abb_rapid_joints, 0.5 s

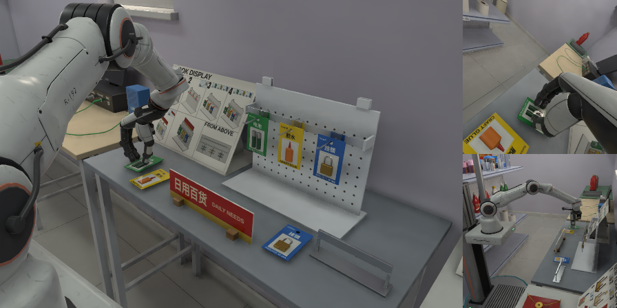R joints -29 65 55 -120 -60 106, 660 477 35, 1 0 -100, -5 100 0, 27, tips 21 44 176, 33 91 177, 9 94 178, -14 60 83, -31 58 75. Torso joints 561. Base. Camera -4 -363 542, 73 53 -43, 59 -81 1
MoveAbsJ [-28.8,64.7,55.0,-120.1,-59.6,106.2], vmax, fine, tool0;
g_MoveTo 27.1;
Set_thumb [21.2,44.2,175.6];
Set_index [32.8,91.0,177.3];
Set_middle [8.6,94.2,177.9];
Set_ring [-14.0,60.0,82.6];
Set_little [-31.0,58.2,74.8];
Set_torso [560.6];
Set_base [0.0,0.0,0.0];

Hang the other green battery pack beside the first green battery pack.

MoveAbsJ [-28.9,63.3,56.3,-120.7,-59.0,106.1], vmax, fine, tool0;
g_MoveTo 12.3;
Set_thumb [23.2,56.2,172.6];
Set_index [32.8,87.0,176.3];
Set_middle [9.1,87.2,175.0];
Set_ring [-15.0,61.0,80.6];
Set_little [-30.9,59.5,72.7];
Set_base [0.1,0.1,0.0];
